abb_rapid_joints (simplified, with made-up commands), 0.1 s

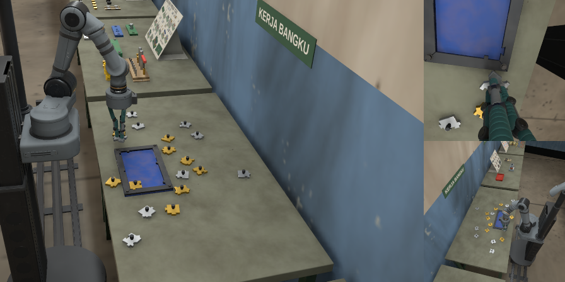R joints -75 89 9 142 -8 34 12, 316 99 64, 0 0 -100, -58 -82 0, 12. Torso joints 756. Base. Camera 218 -1612 1074, 24 82 -52, 97 -24 6
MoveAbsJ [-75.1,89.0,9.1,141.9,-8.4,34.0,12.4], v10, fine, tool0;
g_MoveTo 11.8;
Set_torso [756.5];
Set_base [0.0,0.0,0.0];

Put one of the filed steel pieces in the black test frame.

MoveAbsJ [-78.1,99.8,13.7,134.6,-9.5,37.1,-13.1], v500, fine, tool0;
g_MoveTo 0.0;
Set_torso [759.0];
Set_base [-0.1,0.0,0.0];
